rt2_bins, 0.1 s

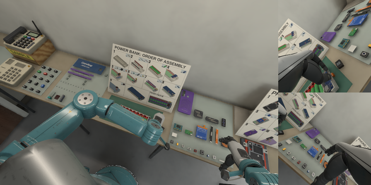R 400 -430 1007, 0 0 -100, 100 0 0, 96, tips 15 -12 123, 21 106 124, 4 106 125. L 461 -132 903, 3 10 -99, -99 17 -2, 5, tips 15 -32 124, 15 -60 126, 6 -44 74. Base. Camera 202 -95 1620, 50 13 -86, 33 -94 5

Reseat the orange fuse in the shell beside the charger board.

0 128 128 128 128 128 128 0 128 128 128 128 128 128 128 128 128 128 128 124 131 126 136 241 128 128 128 128 128 128 128 128 128 128 128 128
